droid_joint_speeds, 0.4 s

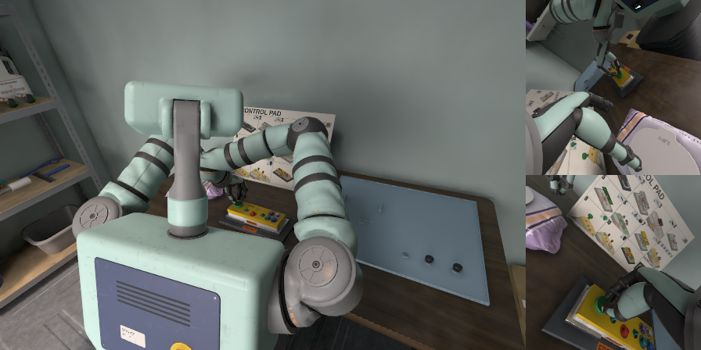R joints 137 18 -93 97 -134 110 -89, 486 108 829, 0 0 -100, 94 -34 0, 7, tips 13 30 104, 17 49 105, 3 50 105. L joints 141 19 132 77 23 137 -22, 583 307 879, 0 0 -100, 13 99 0, 81, tips 13 10 103, 18 -89 104, 3 -90 105. Torso joints 79. Base. Camera -127 -263 1342, 78 34 -52, 35 -93 -9

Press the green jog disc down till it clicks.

[-0.06, -0.04, -0.04, -0.01, -0.04, -0.04, 0.06, 0.90, 0.000, 0.000, 0.000, 0.000, 0.000, 0.000, 0.000, 0.000, 0.000, 0.00, 0.00, 0.00, -0.01, 0.00, 0.00, 0.00, 0.00, 0.000, 0.000, 0.000, 0.000, 0.000, 0.000, 0.000, 0.000, 0.000, 0.000, 0.000, 0.000, 0.000]
